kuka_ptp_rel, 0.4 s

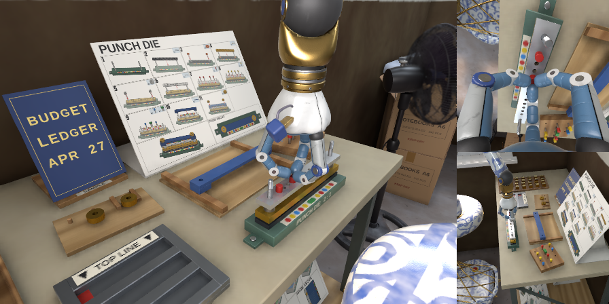R joints -33 24 -48 133 33 34 -26, 384 -56 875, 1 0 -100, 97 -25 1, 7, tips 0 -12 132, 10 6 132, -10 5 132. Torso joints 519. Base. Camera 158 301 1126, 65 -61 -44, -69 -72 -2

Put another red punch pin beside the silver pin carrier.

PTP_REL {A1 2.10, A2 -0.64, A3 -1.72, A4 -3.90, A5 -3.37, A6 4.22, A7 -1.19}
GRIP(20.6)
SET_thumb({thumb_x 0.0, thumb_y -6.4, thumb_z 0.6})
SET_index({index_x 5.1, index_y 3.2, index_z 0.0})
SET_middle({middle_x -5.1, middle_y 3.3, middle_z 0.0})
